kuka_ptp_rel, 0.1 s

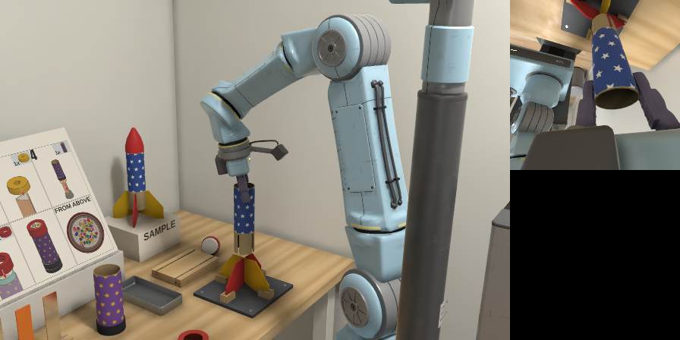R joints 24 10 14 113 -34 80 -62, 415 -107 235, -17 -11 -98, 55 -83 0, 42. Torso joints 455. Camera -258 825 660, 54 -78 -30, -82 -57 1

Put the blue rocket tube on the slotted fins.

PTP_REL {A1 -0.02, A2 0.14, A3 -0.01, A4 0.01, A5 0.04, A6 -0.10, A7 0.16}
GRIP(41.0)
